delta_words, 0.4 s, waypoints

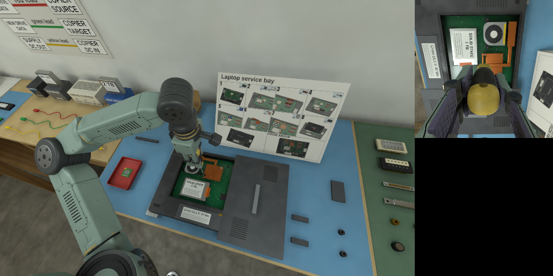R -93 505 266, 0 100 1, 29 -1 96, 31. Base. Camera 1562, -10 83 55, 99 12 0

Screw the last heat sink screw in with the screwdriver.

R up 6 near 1 tipnear 1 ccw 17 close 30 B499500500
